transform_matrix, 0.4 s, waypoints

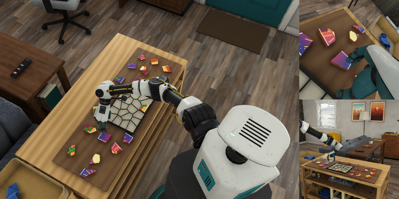R 304 -564 78, 1 1 -100, 60 80 1, 65, tips 15 7 125, 24 86 126, 6 87 125, -10 40 66, -22 39 60. Base. Camera 359 170 1428, -21 -50 -84, -93 37 2
matrix: -0.798 0.602 0.015 0.304 0.603 0.798 0.006 -0.564 -0.008 0.013 -1.000 0.078; gripper: 0.065; thumb: 0.015 0.007 0.125; index: 0.024 0.086 0.126; middle: 0.006 0.087 0.125; ring: -0.010 0.040 0.066; little: -0.022 0.039 0.060
base: 0.000 0.000 0.000

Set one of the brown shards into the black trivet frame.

matrix: -0.438 0.899 0.016 0.385 0.899 0.438 -0.004 -0.545 -0.011 0.012 -1.000 0.077; index: 0.024 0.087 0.125; little: -0.021 0.039 0.060
